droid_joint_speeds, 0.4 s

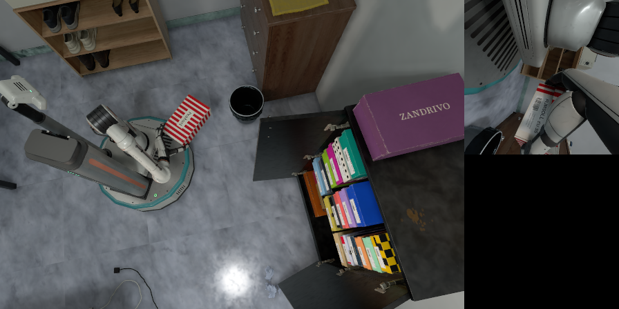R joints 120 9 142 -105 -111 -19, 150 -247 461, 83 -35 -44, 38 92 -1, 136, tips 23 -18 172, 30 153 173, 6 152 174, -18 158 167, -40 148 145. Torso joints 5. Base. Camera -288 -787 1987, 26 12 -96, 27 -96 -5

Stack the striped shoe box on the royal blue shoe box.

[0.00, 0.04, 0.00, -0.02, 0.04, -0.04, 0.02, 0.000, 0.000, 0.000, 0.000, 0.000, 0.000, 0.000, 0.000, 0.000, 0.000, 0.000, 0.000, 0.000, 0.000, 0.000, 0.067, 0.000, 0.000, 0.000]
